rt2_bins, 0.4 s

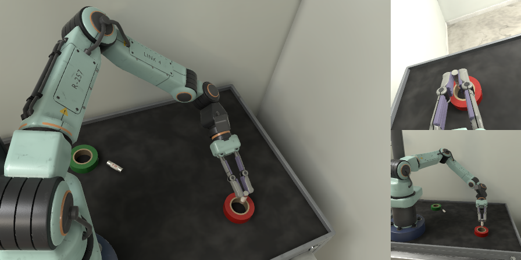R 346 35 71, 2 -93 -36, -100 -1 -4, 9. Camera 56 -210 660, 34 53 -77, 90 -41 12

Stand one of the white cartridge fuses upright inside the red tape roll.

0 128 128 127 126 132 131 238
